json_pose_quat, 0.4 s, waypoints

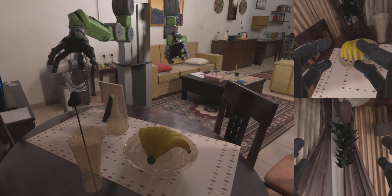R 561 -682 400, 73 -40 -56, 48 88 0, 113, tips 18 -65 147, 18 65 146, -18 65 146, -18 -65 146. L 558 -194 380, 66 -72 -21, -74 -58 -33, 36, tips 18 26 147, 18 -26 147, -18 -26 147, -18 26 147. Camera 1243 -868 526, -76 55 -35, 59 81 -1
{"right": {"position": [0.561, -0.682, 0.400], "rotation": [0.454, 0.218, 0.856, -0.116], "gripper": 0.113, "thumb": [0.018, -0.065, 0.147], "index": [0.018, 0.065, 0.146], "middle": [-0.018, 0.065, 0.146], "ring": [-0.018, -0.065, 0.146]}, "left": {"position": [0.558, -0.194, 0.380], "rotation": [0.153, 0.647, -0.430, 0.611], "gripper": 0.036, "thumb": [0.018, 0.026, 0.147], "index": [0.018, -0.026, 0.147], "middle": [-0.018, -0.026, 0.147], "ring": [-0.018, 0.026, 0.147]}}

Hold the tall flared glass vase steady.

{"right": {"position": [0.561, -0.682, 0.299], "gripper": 0.114}, "left": {"position": [0.558, -0.194, 0.280], "gripper": 0.037, "index": [0.018, -0.027, 0.147], "middle": [-0.018, -0.027, 0.147], "ring": [-0.018, 0.027, 0.147]}}
